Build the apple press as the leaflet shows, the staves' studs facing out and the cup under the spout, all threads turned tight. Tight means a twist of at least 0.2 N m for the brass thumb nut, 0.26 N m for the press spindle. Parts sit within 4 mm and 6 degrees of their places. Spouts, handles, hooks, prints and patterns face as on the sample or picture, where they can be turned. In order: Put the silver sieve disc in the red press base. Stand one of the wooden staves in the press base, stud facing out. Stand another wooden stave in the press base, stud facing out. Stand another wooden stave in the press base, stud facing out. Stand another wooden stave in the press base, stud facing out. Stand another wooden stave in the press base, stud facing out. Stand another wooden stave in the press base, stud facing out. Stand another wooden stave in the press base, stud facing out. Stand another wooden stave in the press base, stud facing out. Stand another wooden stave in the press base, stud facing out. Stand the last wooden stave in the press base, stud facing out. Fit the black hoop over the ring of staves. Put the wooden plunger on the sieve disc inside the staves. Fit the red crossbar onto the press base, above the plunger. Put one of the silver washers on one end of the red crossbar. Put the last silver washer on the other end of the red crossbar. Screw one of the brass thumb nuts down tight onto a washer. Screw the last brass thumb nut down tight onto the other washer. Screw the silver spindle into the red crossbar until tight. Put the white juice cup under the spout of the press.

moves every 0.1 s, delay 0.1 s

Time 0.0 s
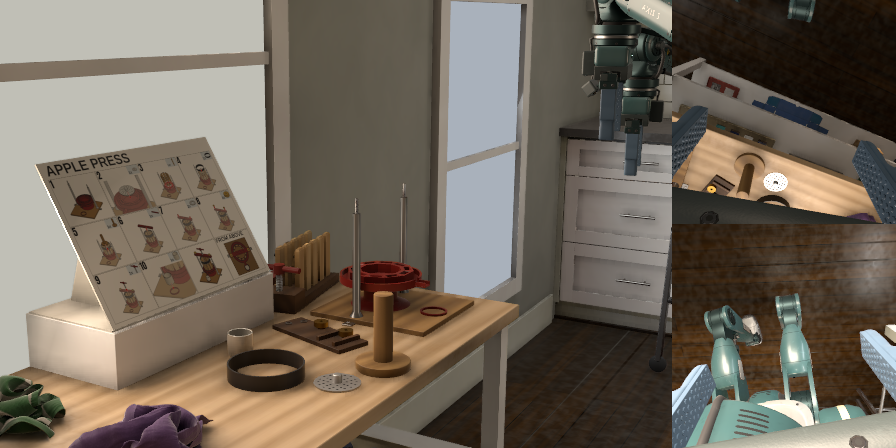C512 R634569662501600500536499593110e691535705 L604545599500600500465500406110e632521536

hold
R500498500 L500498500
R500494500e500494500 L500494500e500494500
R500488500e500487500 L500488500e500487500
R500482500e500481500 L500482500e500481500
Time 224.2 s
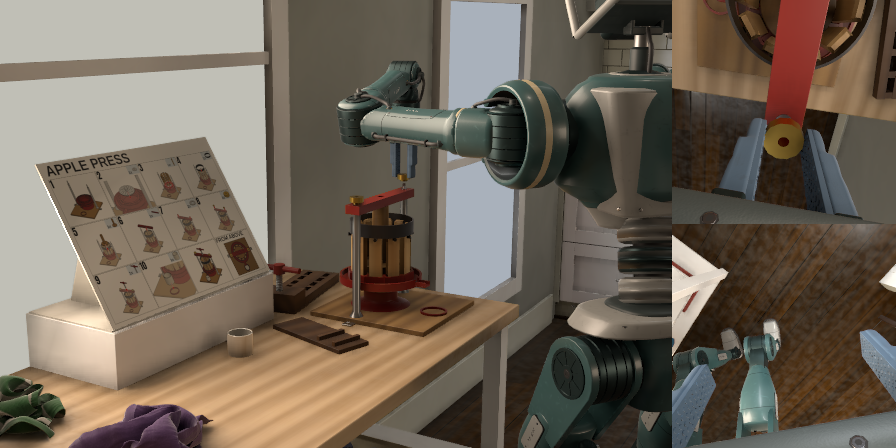C512 R672589752500600500594500533110e739529719 L537586749501600500418500558028e512548680

L500506500
L499506500
L499506500
L500505499
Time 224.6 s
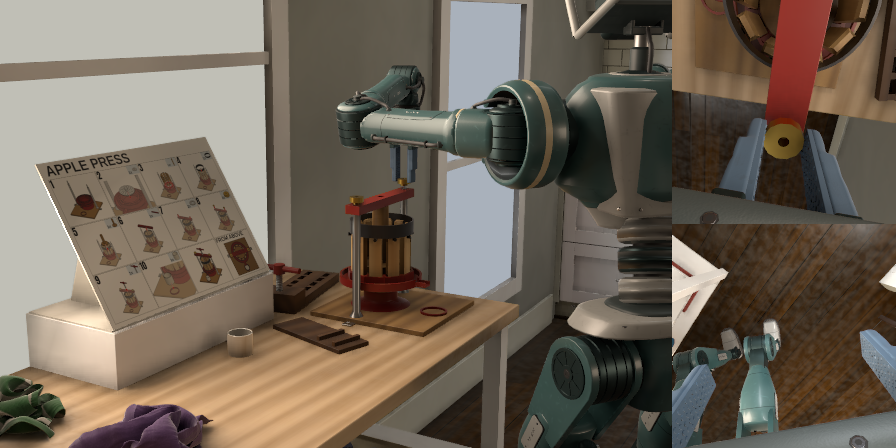C512 R672589752500600500594500533110e740529719 L537589749501600500418500558028e512549680

hold
L500500500
hold
hold
L499500499
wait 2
L499500499499523500500
L499500499500546500500
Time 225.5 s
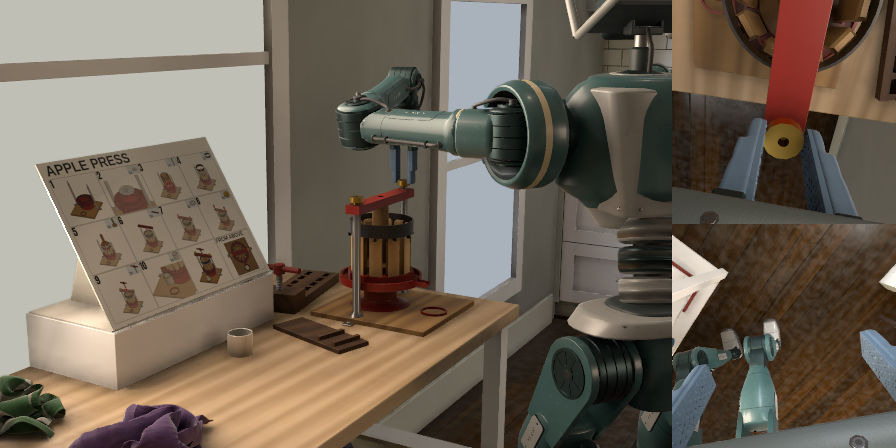C512 R672589752500600500594500533110e739529719 L537589749501600500420500560028e512549680

L499500499500557501500
L499500499500558501500
L500500499500559500500
L500500498501558500500
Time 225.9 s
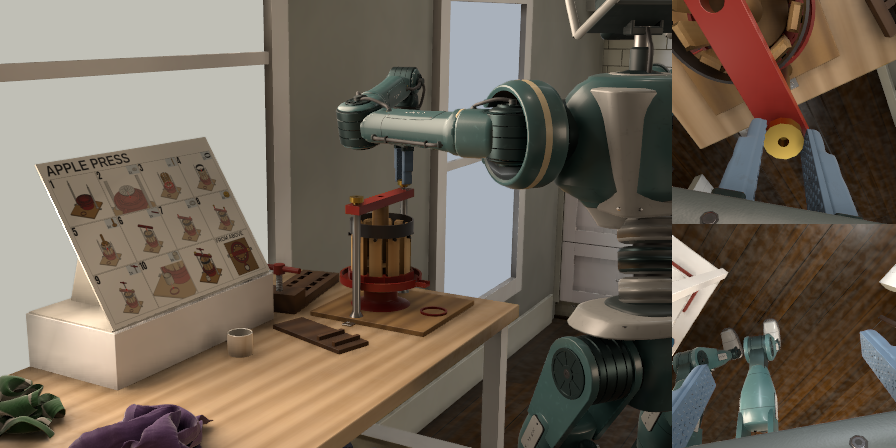C512 R672589752500600500594500533110e739529719 L537589750500600500487500599028e513549680

L500500498501559500500
L500500498501559500500
L500500498501559500500
L500500497500558500500
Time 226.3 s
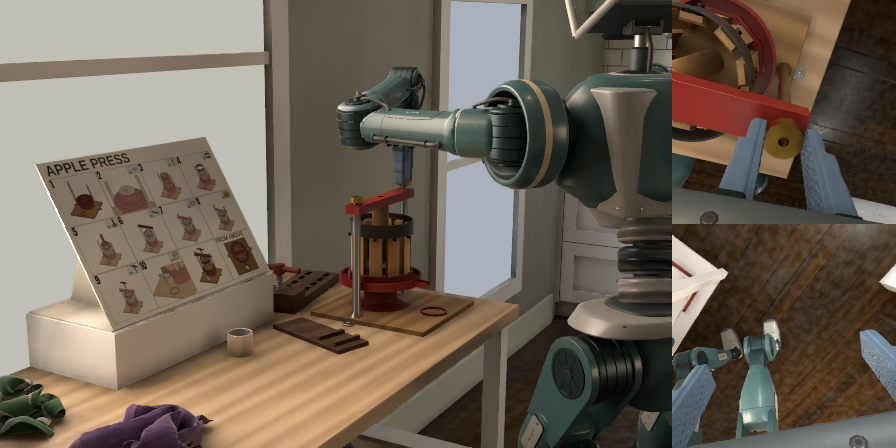C512 R672589752500600500594500533110e739529719 L537589750500600501565499576028e512549680

L499500497500558499500
L499500497500559499500
L499500497500559500500
L499500497500559500500
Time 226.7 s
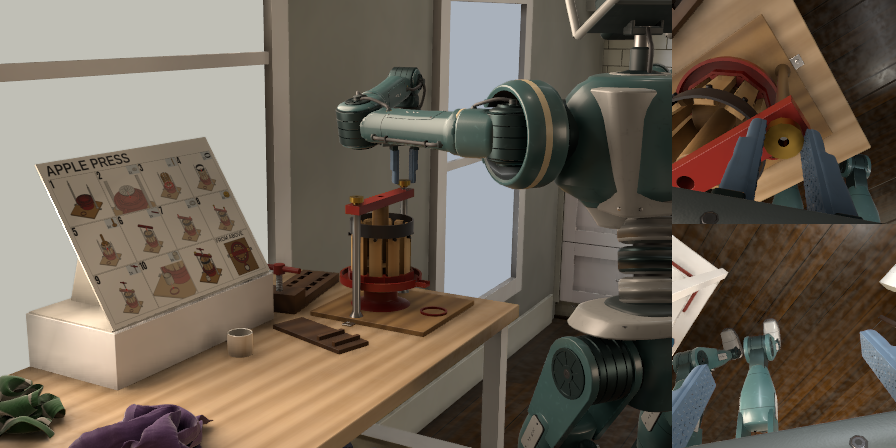C512 R672589752500600500594500533110e740529719 L537589750500600502599500514028e512549679

L499500497500559500500
L498500497500559500500
L498500497500559501500
L498499497500559501500
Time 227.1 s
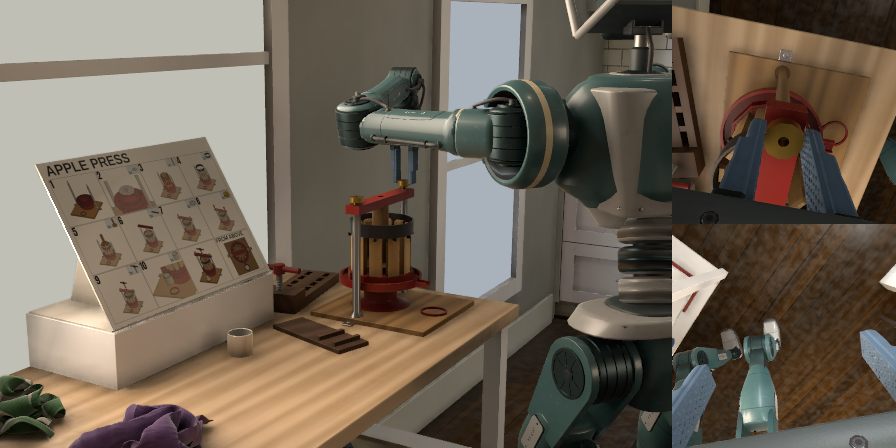C512 R672589752500600500594500533110e739529719 L537589750502600502577500436028e512549679

L498499497500558501500
L497499497500558501500
L497499498501558501500
L497499498501558501500
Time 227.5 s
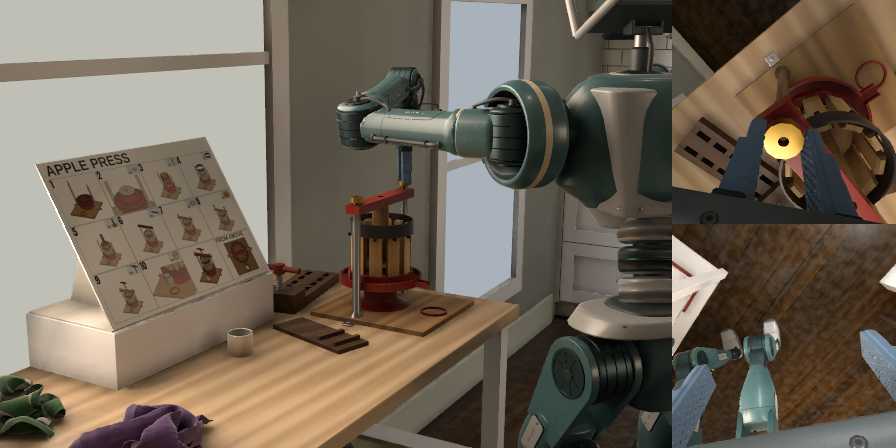C512 R672589752500600500594500533110e739529719 L537589750502600500504500400028e512549680

L497499498501559500500
L497499498501559500500e499495498
L497499499501558500500
L498499499501559500500
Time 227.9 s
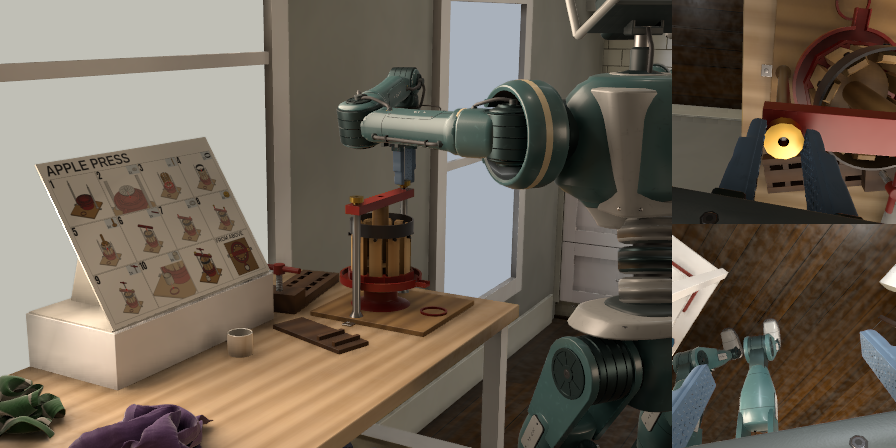C512 R672589752500600500594500533110e740530719 L537589749501600499429500429028e513548680

L498499499501559499500
L498499499501555499500
L498499499500535499500
L498499499500515500500
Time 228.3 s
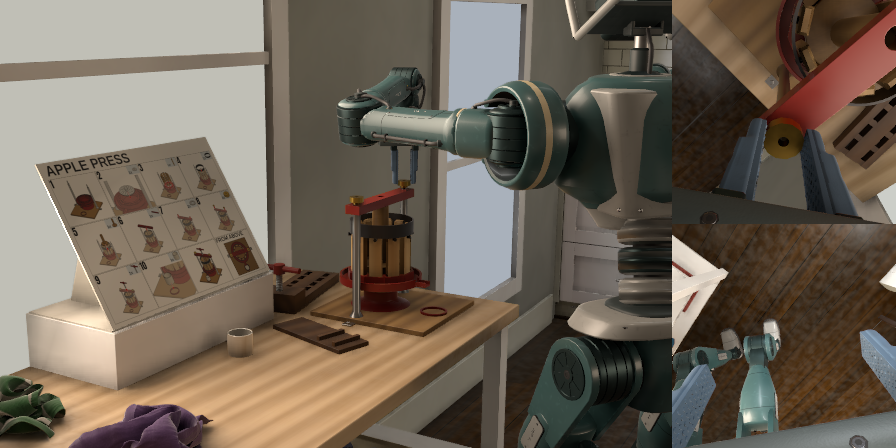C512 R672589752500600500594500533110e739530719 L537589749500600500401500510028e512548680

hold
hold
L499500500500476500510
L499500500500453499509
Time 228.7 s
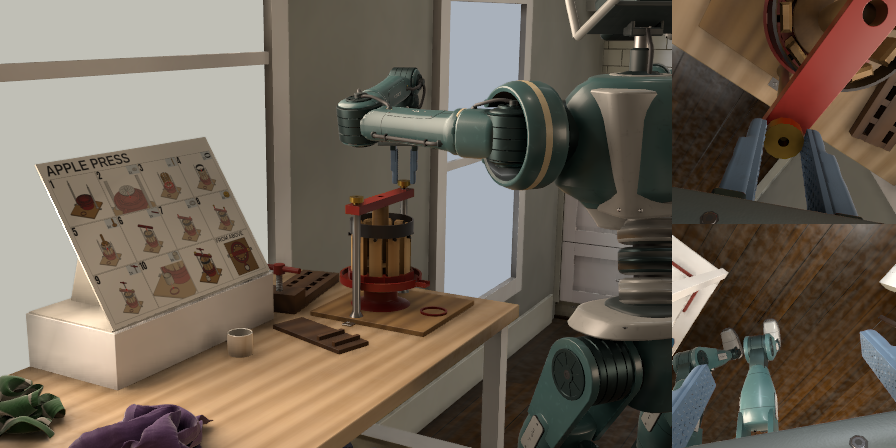C512 R672589752500600500594500533110e739530719 L537589749500600500401500514029e512548679

L500500500499442499500
L501500500499443500500
L501500500499442500500
L501500500500442500500
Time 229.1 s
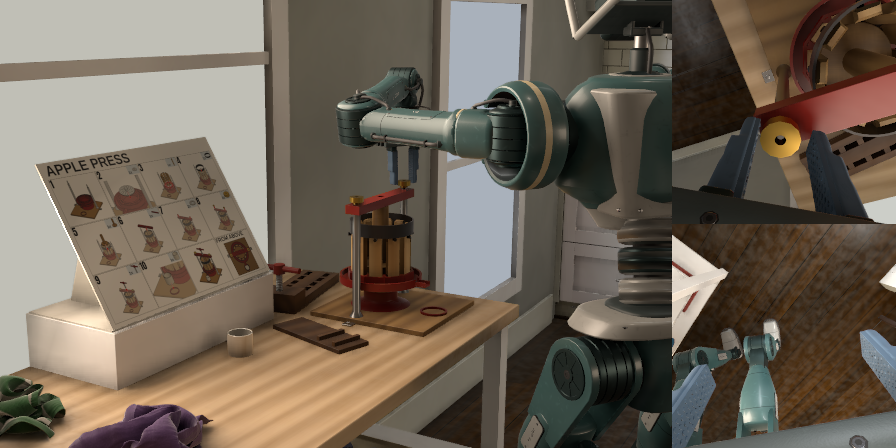C512 R672589752500600500594500533110e739530719 L537589749501600500416501446037e512548679

L500500500500442500500
L500500501499443500500
L500500501499442500500
L500500500500442500500
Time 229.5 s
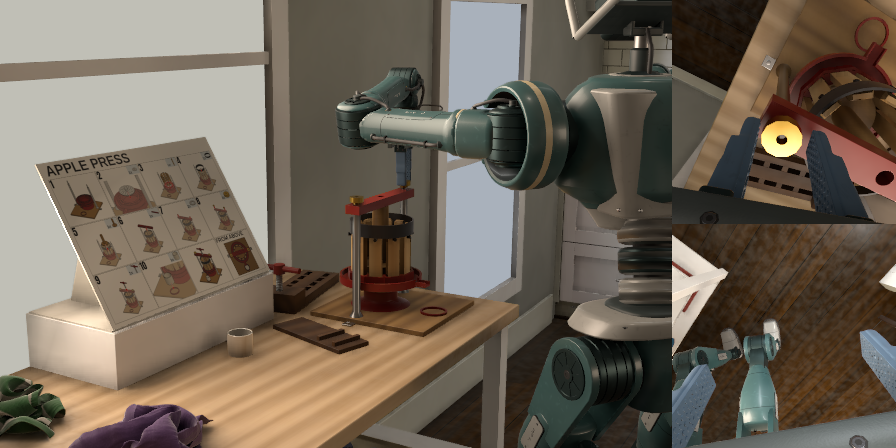C512 R672589752500600500594500533110e739530719 L537589749501600500493501400037e512549680

L500500500500442500500
L500500500500442500500e499497498
L500500500499442500500
L500500500499442500500
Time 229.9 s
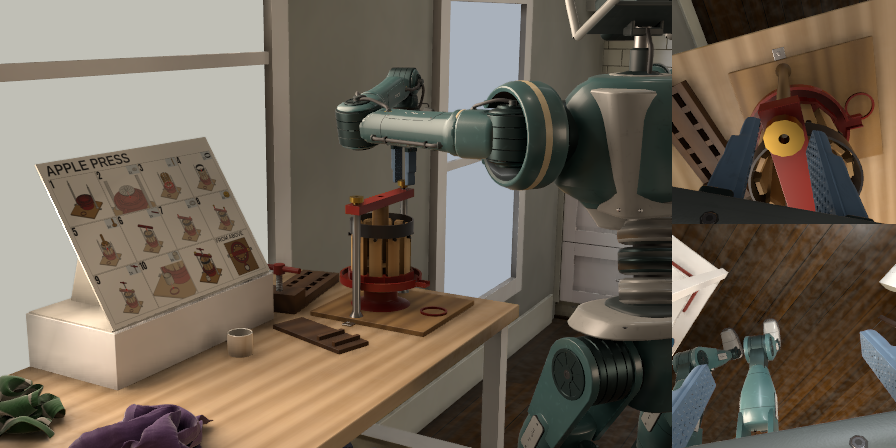C512 R672589752500600500594500533110e739529719 L537589749501600501569500427037e512548679

L500500500500442500500
L500500500500443500500
L500500500500443500500
L500500500499442500500
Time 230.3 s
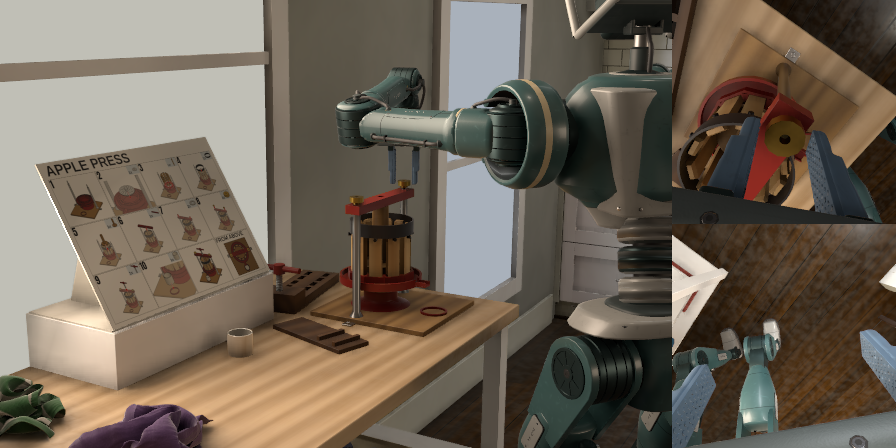C512 R672589752500600500594500533110e739529719 L537589749500600502600500491037e512549679

L500500500499442500500
L499500500500441500500
L499500500500442500500
L500500500499442500500
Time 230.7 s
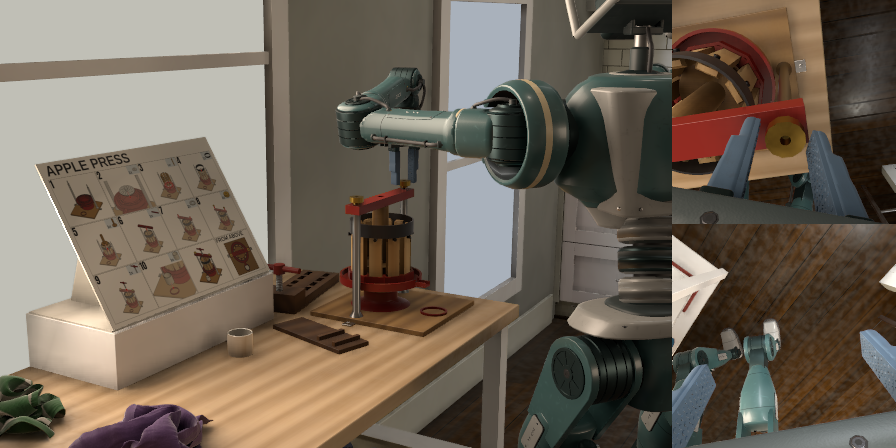C512 R672589752500600500594500533110e739529719 L537589749500600501567499575037e512549679

L501500500499442500500
L500500500500442500500
L500500499500442500500
L500500499499442500500
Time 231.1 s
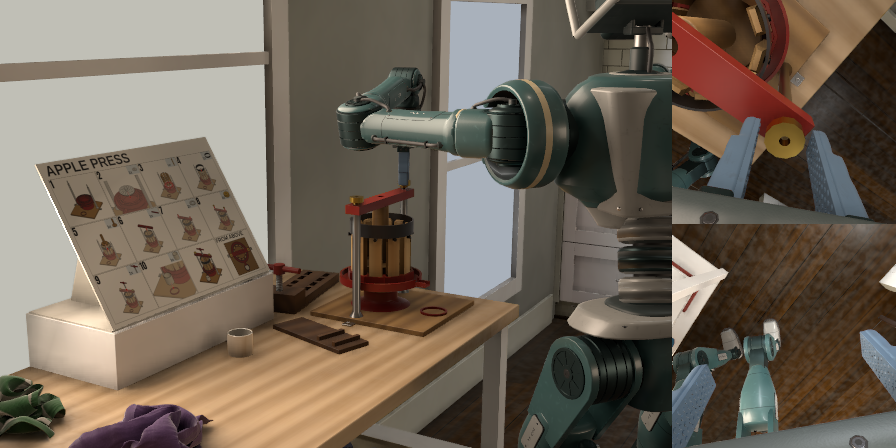C512 R672589752500600500594500533110e739529719 L537589749500600501490499599037e512550680

L500500500499442500500
L500500501500450500464
L500500500500488500500e499497499
L500500500500530500500
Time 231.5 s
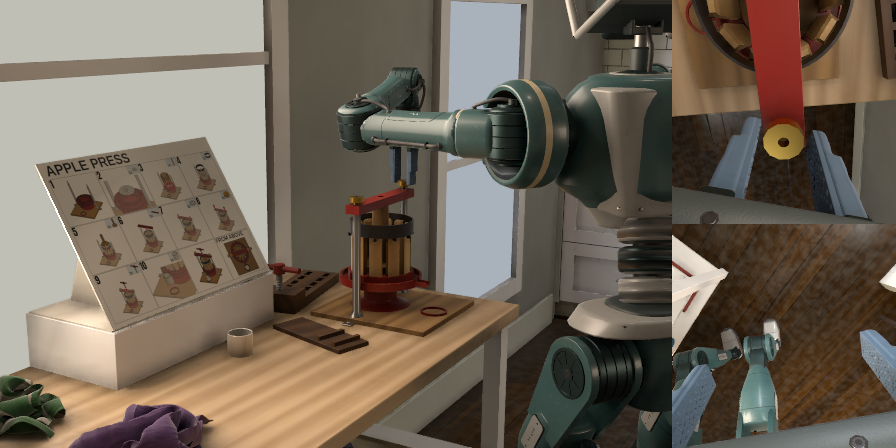C512 R672589752500600500594500533110e739529719 L537589749500600500426500568027e513550680

L500500500500553500500
L500500500500559500500
L500500499500558500500
L500500499501558500500
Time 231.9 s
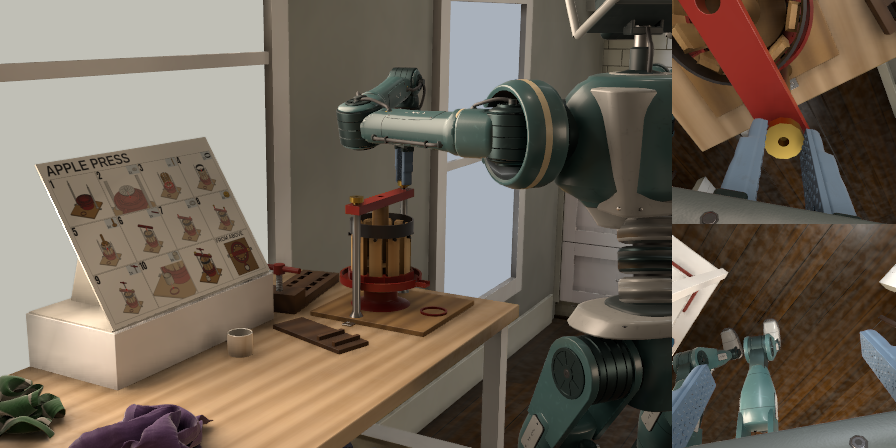C512 R672589752500600500594500533110e739529719 L537589750500600500490500600026e513549680

L500500499501558500500
L500500499501559500500
L500500499501558500500
L500500499501558499500
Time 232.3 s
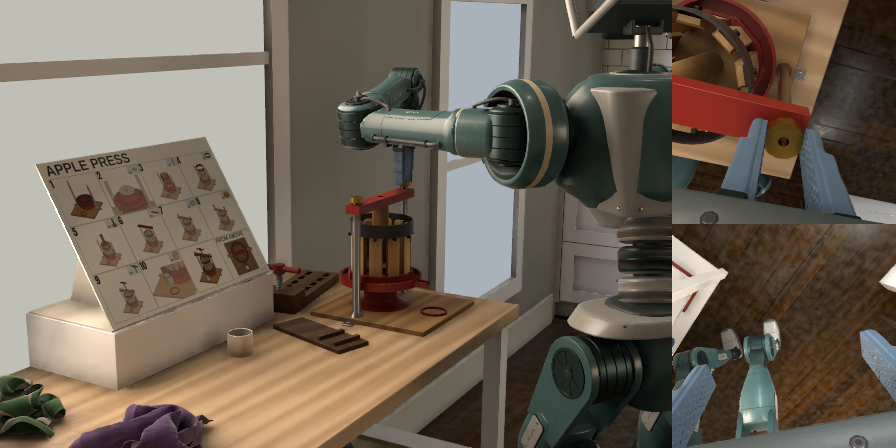C512 R672589752500600500594500533110e740529719 L537589750499600501559500581026e513549680

L500500498501558499500
L500500498501557499500
L500499498500558499500
L499499498500558500500
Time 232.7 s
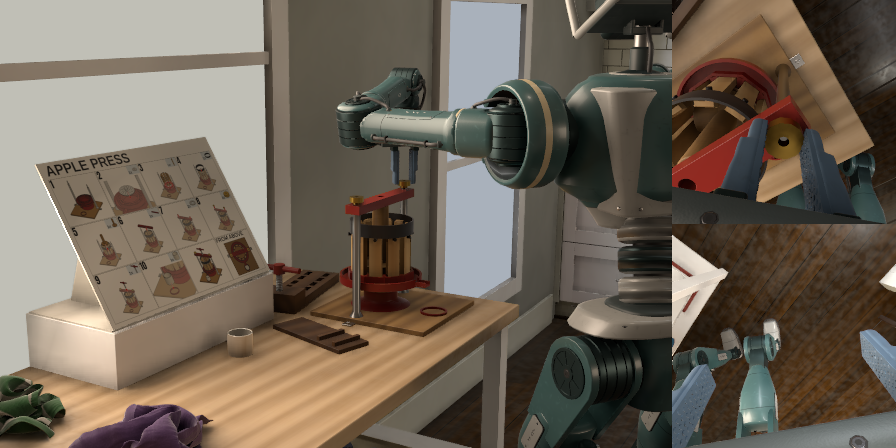C512 R672589752500600500594500533110e740529719 L537589750500600502600500502026e512549680

L499499498500558500500
L499499498500558500500
L499499498500558500500
L499499498500557500500
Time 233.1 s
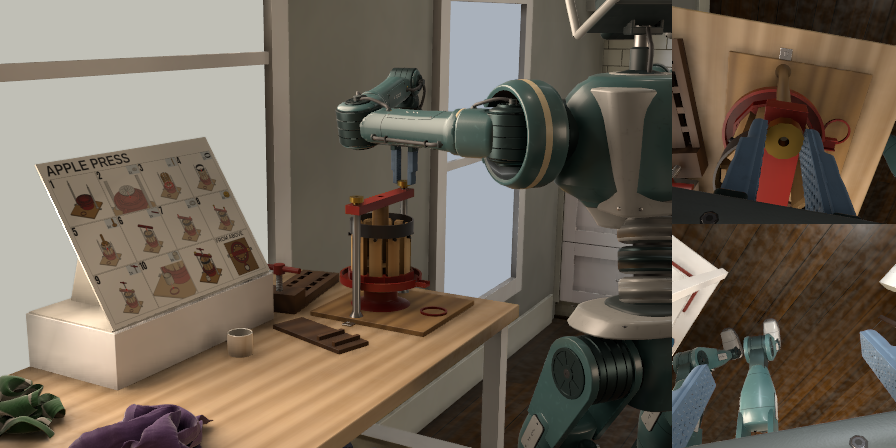C512 R672589752500600500594500533110e739529719 L537589750501600501568500427026e512549680

L499499498500558500500
L498499499501558500500
L498499499501558500500
L498499499501557500500
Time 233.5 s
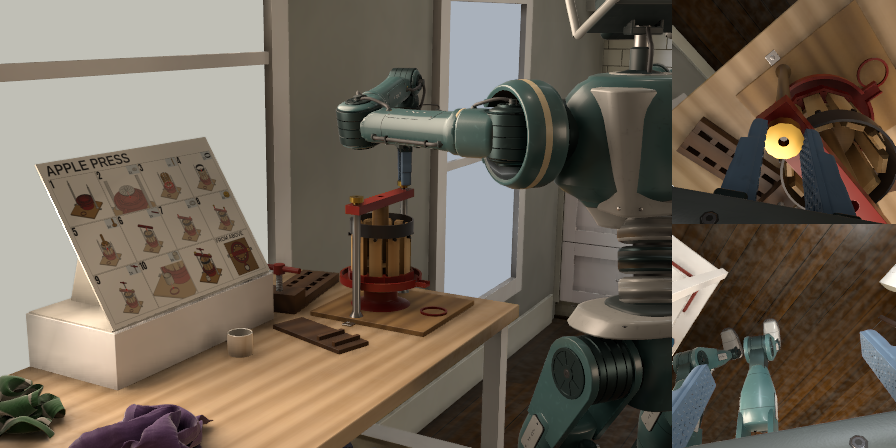C512 R672589752500600500594500533110e739529719 L537590750501600501503501400026e512549680

L498499499501557500500
L498499499501558499500
L498499499501558499500
L499499500501558499500
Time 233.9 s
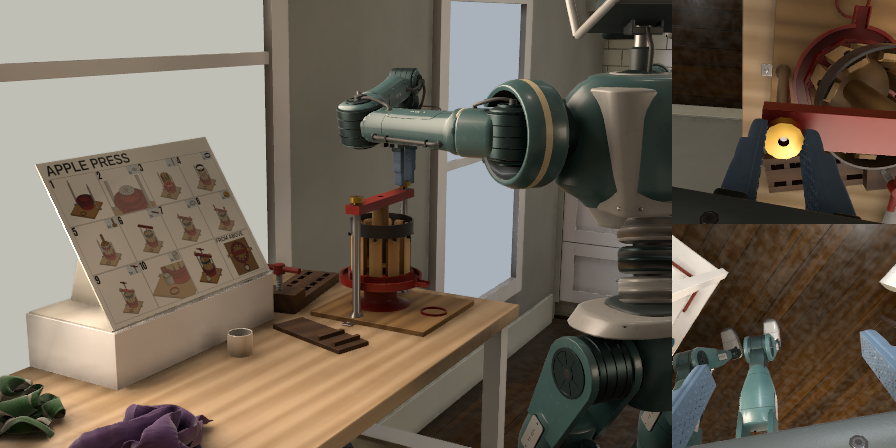C512 R672589752500600500594500533110e739529719 L537590749501600499421500438026e513549680

L499499500501557499500
L499499500501554499500
L499499500501535499500
L499499500501514499500
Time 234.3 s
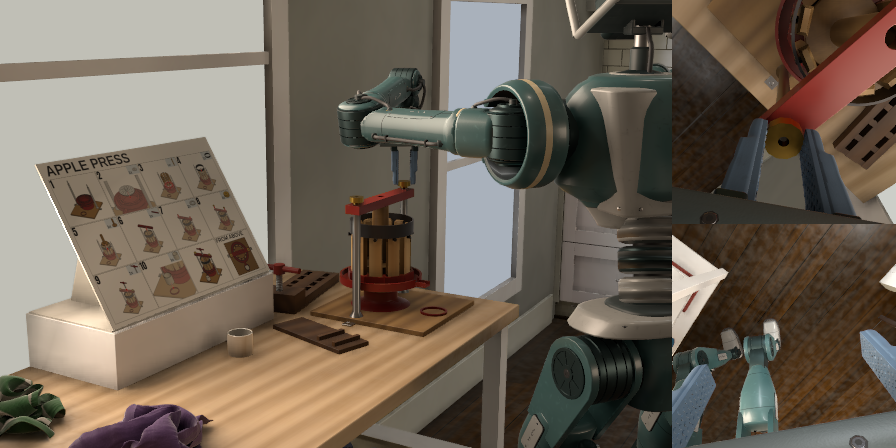C512 R672589752500600500594500533110e739529719 L537590749500600499400500503026e513549680

hold
hold
L499499500500477499510e499497498
L500500500500454499500
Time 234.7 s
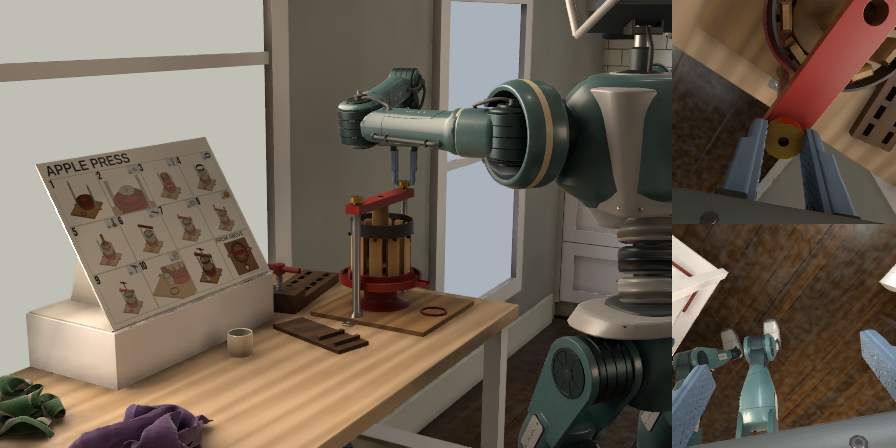C512 R672589752500600500594500533110e739529719 L537590749500600500401500514026e513548680

L500500500500442499500
L500501500500442500500
L500500500499442500500
L501500500499442500500
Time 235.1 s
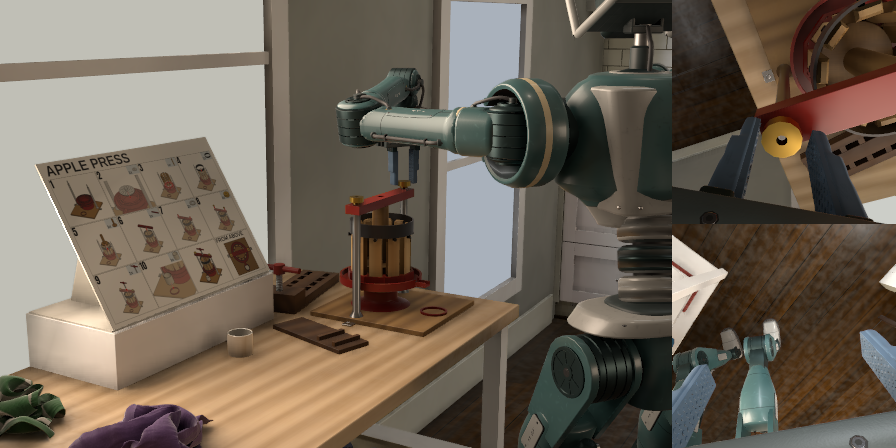C512 R672589752500600500594500533110e739529719 L537590749501600500415501447036e512548679

L500500500500442500500
L500500500500442500500
L500500500500442500500
L500500500499442500500
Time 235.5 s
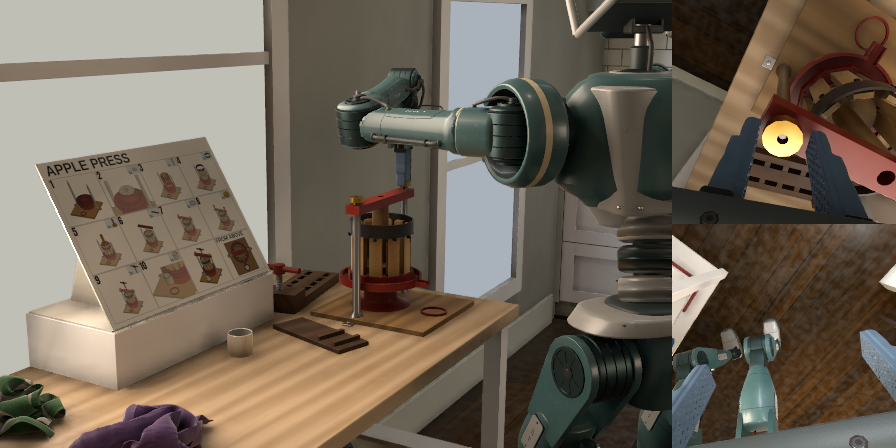C512 R672589752500600500594500533110e740529719 L537589749501600501493501400036e512549679

L500500500499443500500
L500500500500443500500
L500501500500442500500e498498499
L500500500500442500500
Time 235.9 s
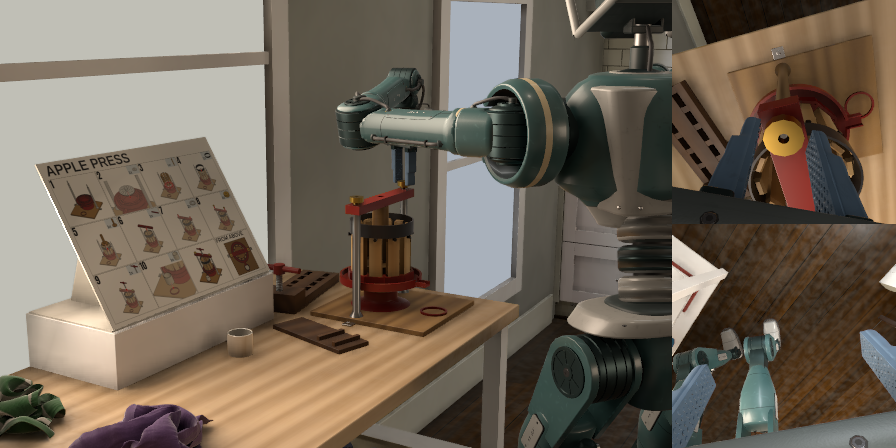C512 R672589752500600500594500533110e740529719 L537590749501600501568500427036e512549679

L500500500499442500500
L500500500500442500500
L500500500500442500500
L499500500500443500500
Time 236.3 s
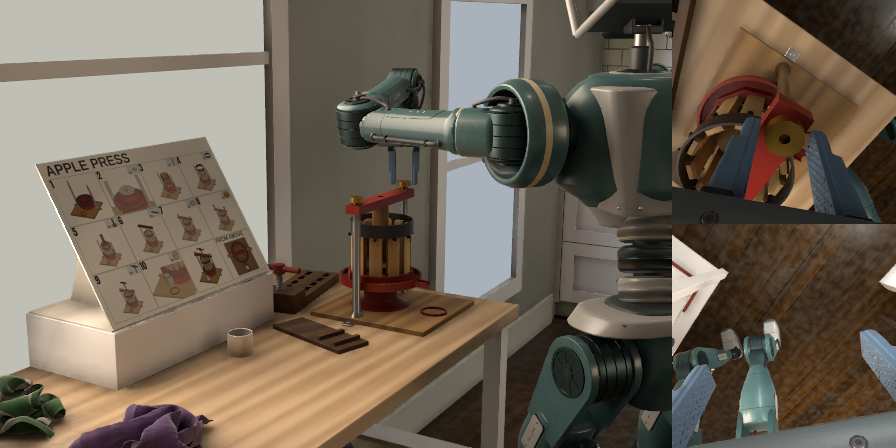C512 R672589752500600500594500533110e740529719 L537590749500600501600500491036e512549679

L500500500499442500500
L500500500499442500500
L500500500499442500500
L500500500500443500500
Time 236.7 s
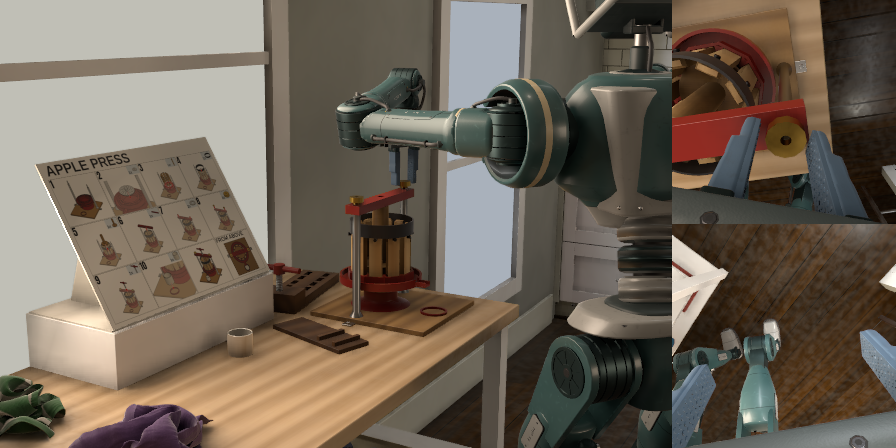C512 R672589752500600500594500533110e740529719 L537590749500600501566500575036e512550680

L500500500500443500500
L500500500500442500500
L500500500499441500500e500498500
L500500500499442500500
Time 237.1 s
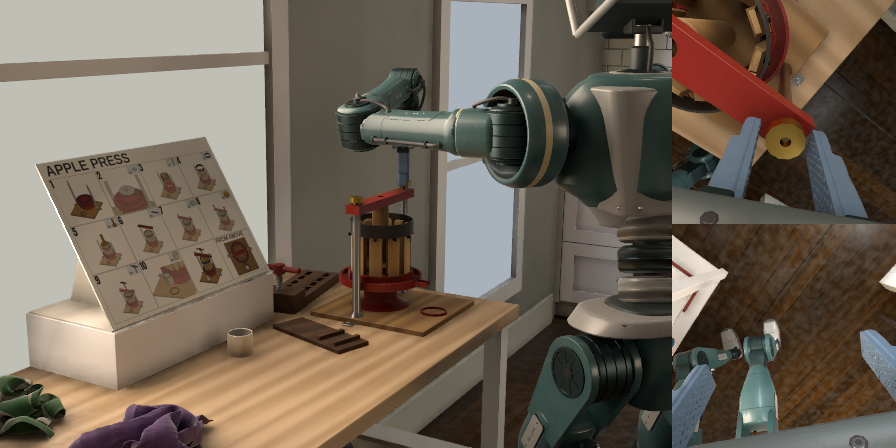C512 R672589752500600500594500533110e740529719 L537590749500600501490499600036e513550680

L500499500500442500500
L500500500500450500464
L500500500500489500500
L500500500500530500500
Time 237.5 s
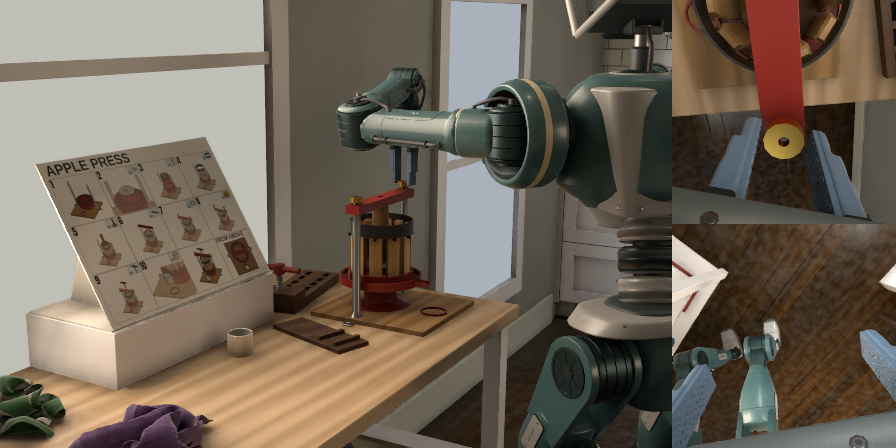C512 R672589752500600500594500533110e740529719 L537590749500600500426500568028e513550680

L500500500500553500500
L500500500500558500500
L501500500500558500500
L501500499501558500500
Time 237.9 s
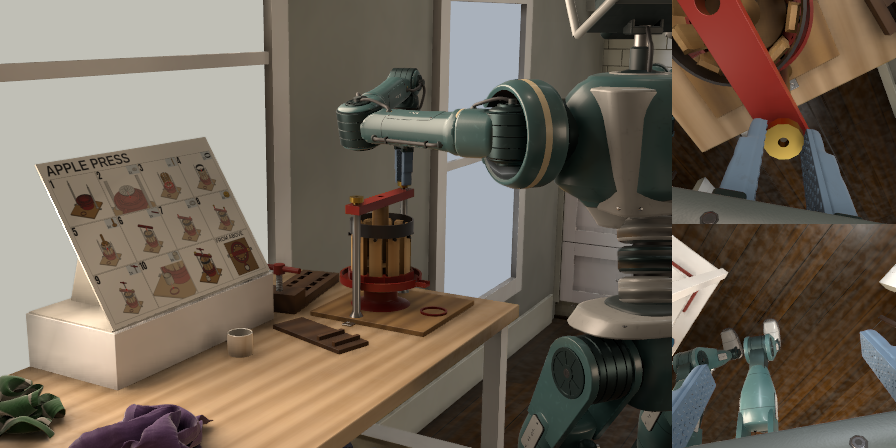C512 R672589752500600500594500533110e739529719 L537590750500600500490500599027e513550680

L501500499501558500500
L500500499500559500500
L500500499500559500500
L500500499500558500500
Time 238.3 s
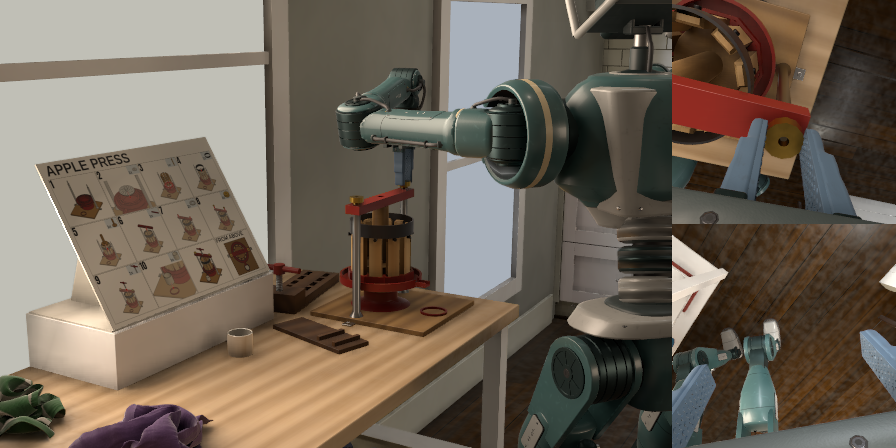C512 R672589752500600500594500533110e740529719 L537590750500600501567499575026e512549680

L500500498500558500500
L500500498501558500500
L500500498501558500500
L499500498500558500500
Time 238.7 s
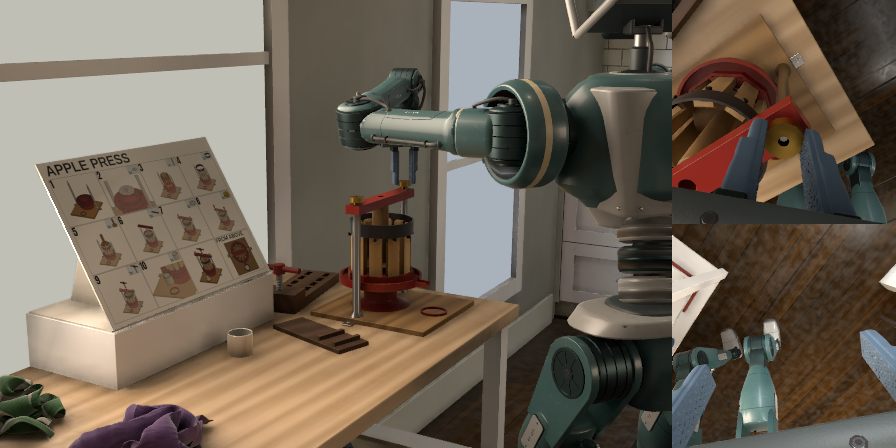C512 R672589752500600500594500533110e740529719 L537590750500600501599500511026e512549680

L499500498500557500500
L499500498500558500500
L499500498500558500500
L499500498500558500500
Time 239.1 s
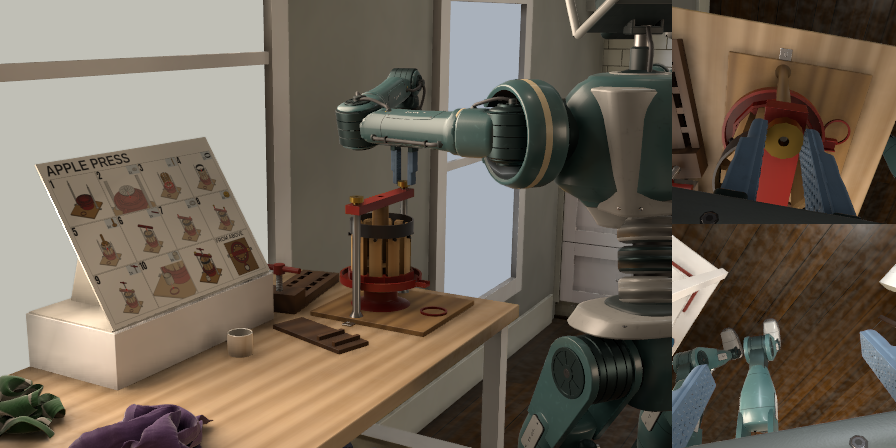C512 R672589752500600500594500533110e740529719 L537590750501600501568500427026e512549679

L499500498500558500500
L498500499500558500500
L498500499501558500500
L498500499501558500500
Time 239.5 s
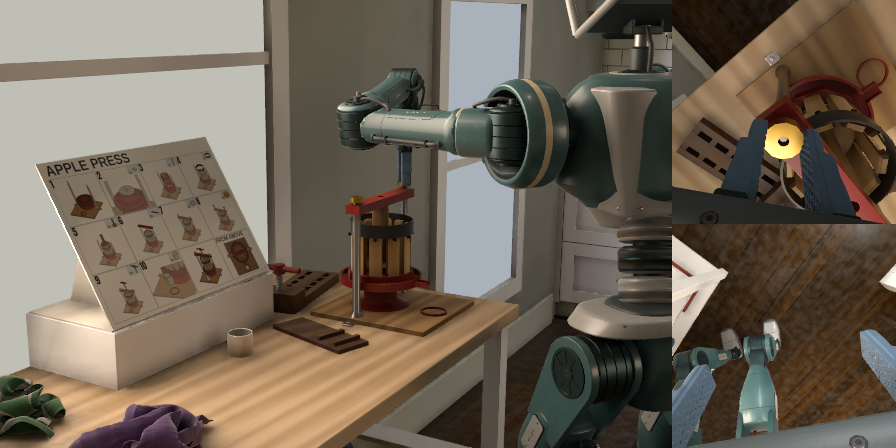C512 R672589752500600500594500533110e740529719 L537590750501600500493500400026e512549680

L498499499501558500500
L498499499501558500500
L499499499501558500500
L499499500501557500500
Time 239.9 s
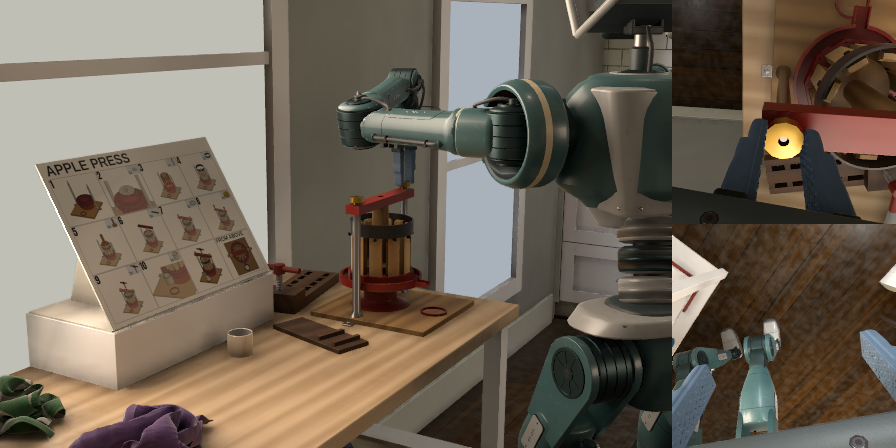C512 R672589752500600500594500533110e740529719 L537590749501600499421500438026e513549680

L499499500501558499500
L499499500502554499500
L499499500501535499500
hold
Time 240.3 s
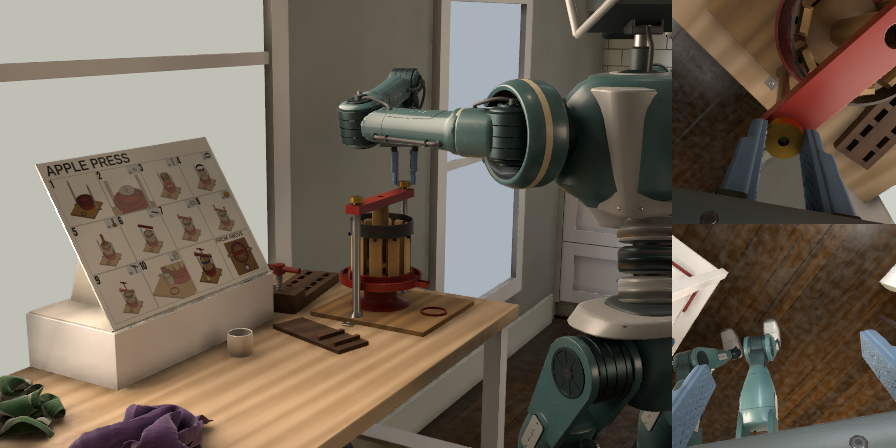C512 R672589752500600500594500533110e739529719 L537590749500600499401500511026e513549680

hold
hold
Re500501500 L499500500500477499510e499497498
L500500500500454499500
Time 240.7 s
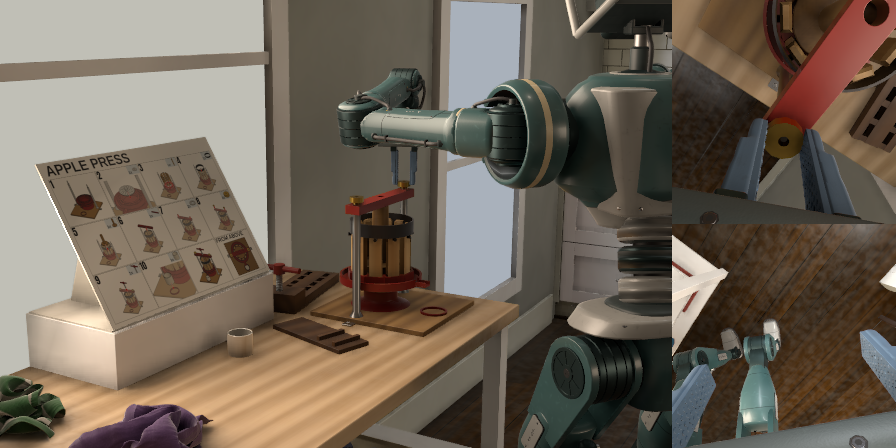C512 R672589752500600500594500533110e739529719 L537590749500600499401500514027e513548680

L500500500500443500500
L501501500500443500500
L500501500499442500500
L500501499499441499500
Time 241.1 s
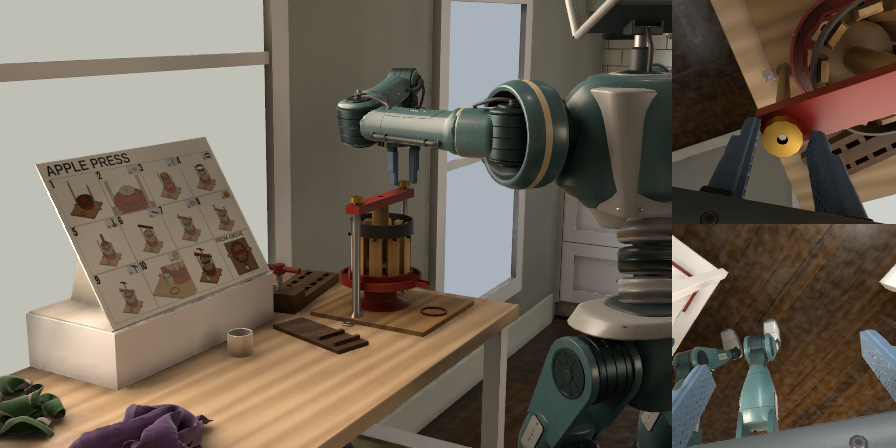C512 R672589752500600500594500533110e739530719 L537590749501600500421501438036e512549679

L500500500500442500500
L500500500500442500500
L500499500499442500500
L500500500499442500500
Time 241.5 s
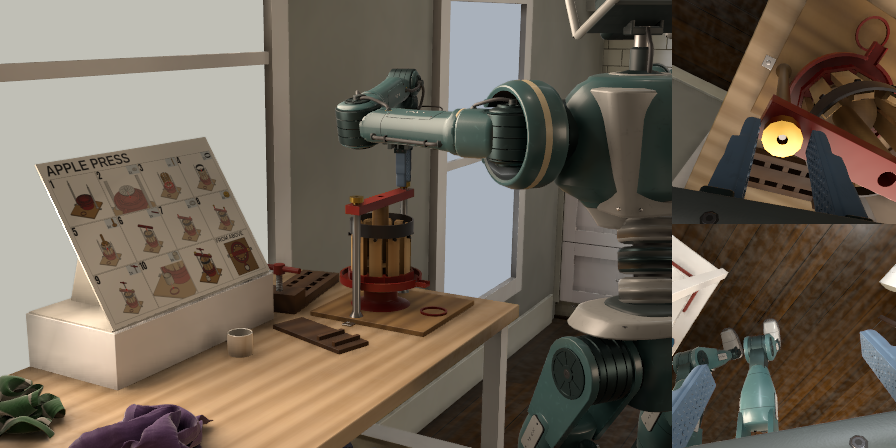C512 R672589752500600500594500533110e740530719 L537590749501600501493501400036e512549679

L500500500500443500500
L500500500500443500500
L500500500500442500500
L500500500499442500500
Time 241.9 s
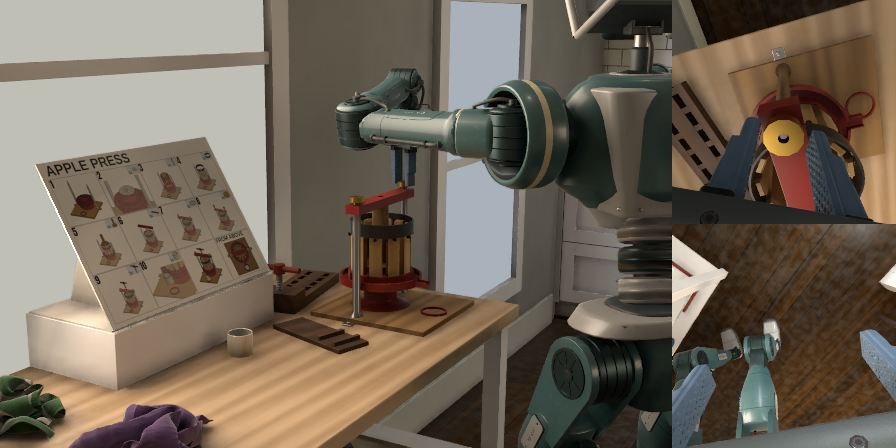C512 R672589752500600500594500533110e740530719 L537590749501600501568500427036e512549679

L500500500499442500500
L500500500499442500500e500498501
L500501500500442500500
L500500500500442500500
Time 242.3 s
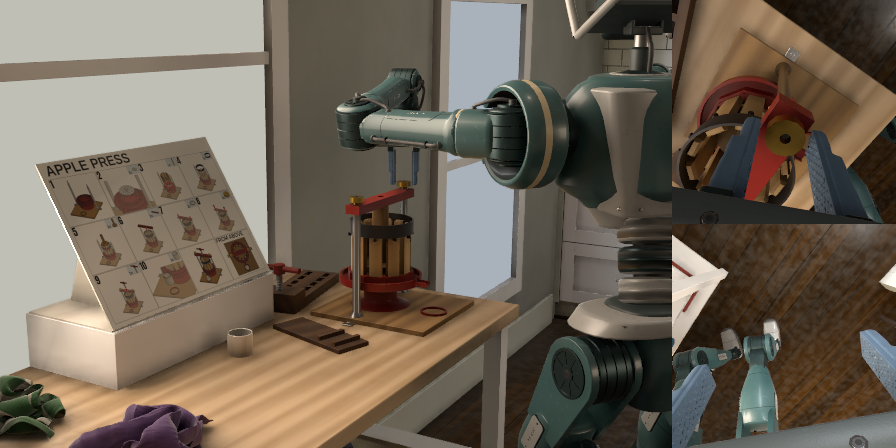C512 R672589752500600500594500533110e739529719 L537590749501600501600499501036e512549679

L500500500500442500500
L500500500499442500500
L500500500499442500500
L500500500499442500500
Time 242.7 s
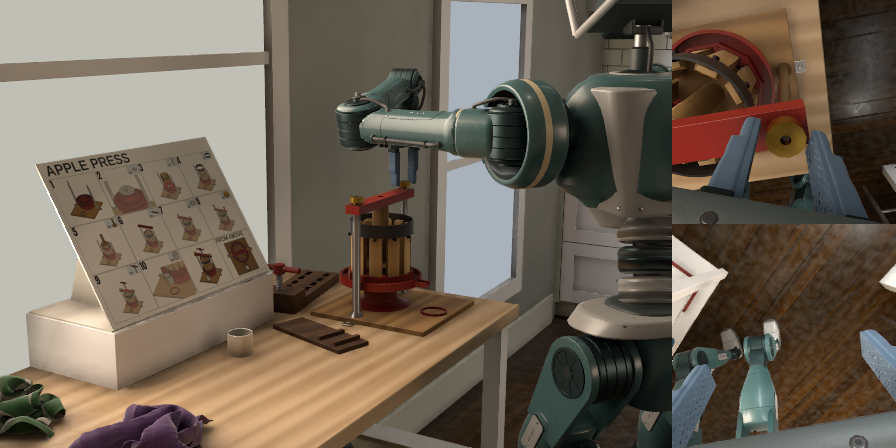C512 R672589752500600500594500533110e740529719 L537590749500600501567499574036e512550680

L500500500500442500500
L500500500500442500500
L500500500499442500500
L500500500499442500500
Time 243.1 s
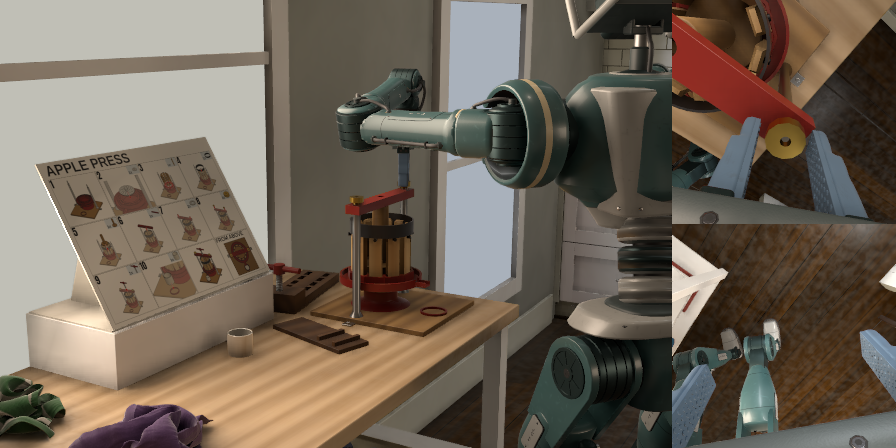C512 R672589752500600500594500533110e739529719 L537590749500600501491499600036e513550680

L500500500500442500500e499498499
L500500500500450500464
L500499500500488500500
L500500500500530500500
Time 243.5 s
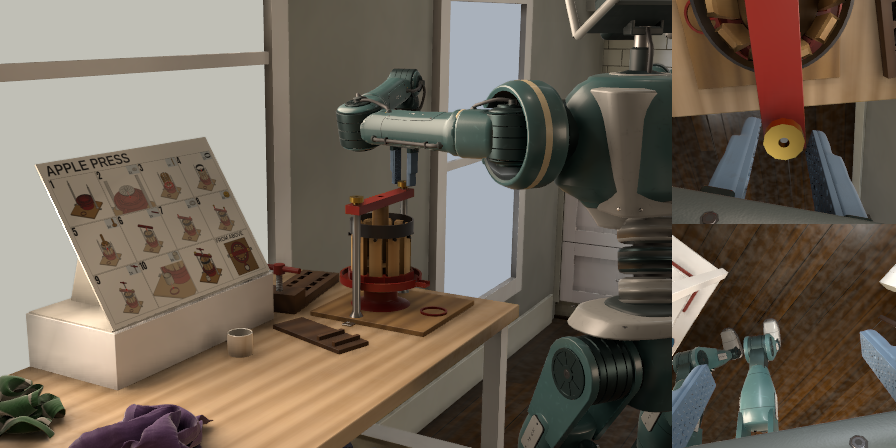C512 R672589752500600500594500533110e740530719 L537590749500600500426500568029e513550680

L500500500500553500500
L500500500500558500500
L500500500501559500500
L500500499501558500500
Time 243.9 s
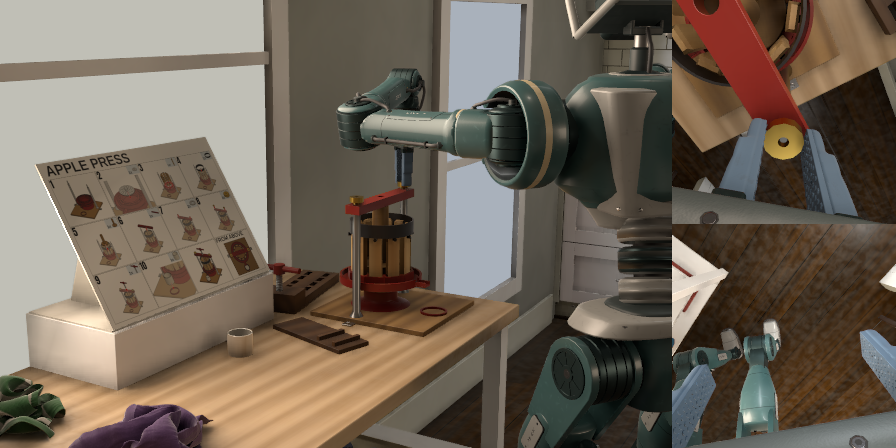C512 R672589752500600500594500533110e739530719 L537590750500600500490500599028e513550680

L501500499501558500500
L501500499501558500500
L501500499501559500500
L500500498501558500500
